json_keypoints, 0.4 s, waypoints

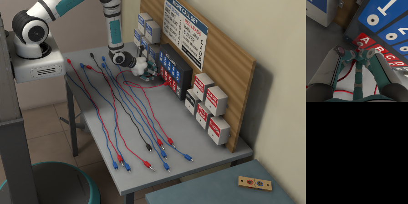R 661 82 62, 82 -1 -58, -20 -95 -25, 6, tips 0 -10 141, 4 -1 140, 6 8 141, -3 14 143, -11 -10 143. Base. Camera -97 -1507 1201, 35 72 -60, 92 -40 5
{"arm": {"points": [563.5, 84.1, 131.1, 663.9, 94.8, 64.9, 658.7, 69.9, 58.2], "thumb": [0.0, -9.6, 141.4], "index": [4.4, -1.3, 139.6], "middle": [5.6, 8.1, 141.5], "ring": [-3.2, 13.6, 142.7], "little": [-11.0, -9.8, 143.4]}, "base": [0.0, 0.0, 0.000]}

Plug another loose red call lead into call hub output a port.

{"arm": {"points": [571.6, 84.6, 131.8, 673.0, 100.1, 67.0, 665.8, 65.6, 57.7], "thumb": [0.0, 9.2, 127.4], "index": [-19.7, 5.8, 116.7], "middle": [-11.7, -16.8, 116.4], "ring": [11.3, -15.4, 115.8], "little": [18.3, 8.9, 114.6]}, "base": [0.2, 0.0, 0.000]}
